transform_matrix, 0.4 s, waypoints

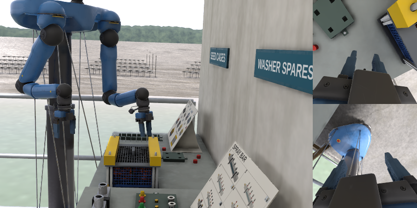R 165 -215 995, 0 0 -100, 0 -100 0, 94. L 439 124 972, 17 -3 -98, -17 -99 0, 40. Base. Camera 1471 -1359 1459, -54 82 -17, 83 55 4
right matrix: 1.000 0.000 0.000 0.165 0.000 -1.000 0.000 -0.215 0.000 0.000 -1.000 0.995; gripper: 0.094
left matrix: 0.970 -0.169 0.175 0.439 -0.167 -0.986 -0.030 0.124 0.178 0.000 -0.984 0.972; gripper: 0.040
base: 0.000 0.000 0.000

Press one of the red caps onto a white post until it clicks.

right matrix: 1.000 0.000 0.000 0.165 0.000 -1.000 0.000 -0.216 0.000 0.000 -1.000 0.995
left matrix: 0.946 0.239 0.221 0.430 0.231 -0.971 0.061 0.267 0.229 -0.006 -0.973 0.930
